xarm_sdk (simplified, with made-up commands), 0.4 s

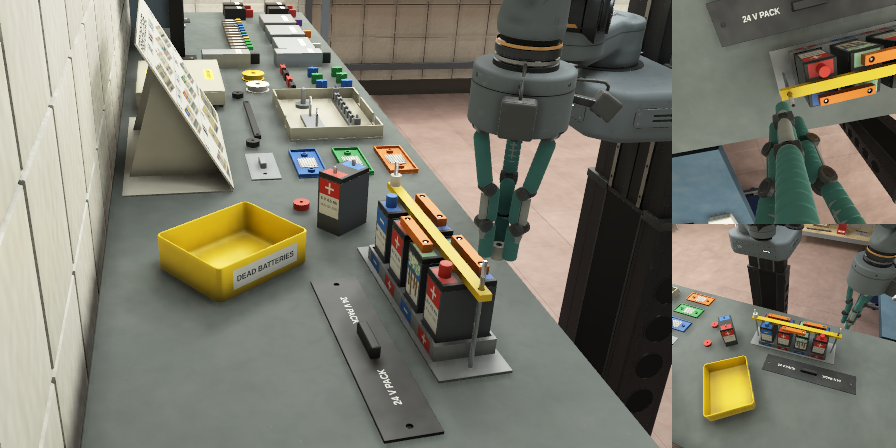R 438 497 178, 0 0 -100, 55 -84 0, 14. Camera 779 1178 561, -20 -87 -45, -98 21 4
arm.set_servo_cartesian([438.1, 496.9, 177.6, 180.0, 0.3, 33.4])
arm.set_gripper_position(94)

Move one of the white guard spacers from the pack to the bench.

arm.set_servo_cartesian([419.3, 534.4, 113.6, 179.9, 0.3, 33.3])
arm.set_gripper_position(57)
